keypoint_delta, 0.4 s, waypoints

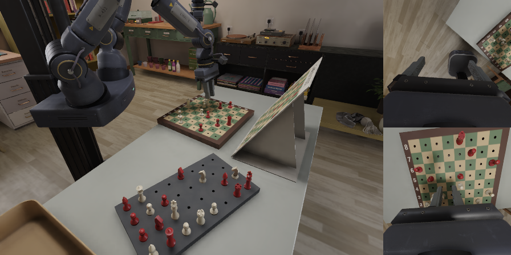R 71 358 808, 14 98 -11, -61 0 -79, 24. L 31 179 1185, 0 100 0, -2 0 -100, 110. Base. Camera 468, -1 55 84, 100 2 0

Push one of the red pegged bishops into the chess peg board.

R505497346499500500499500500 L500500500500500500500500500 B500500500
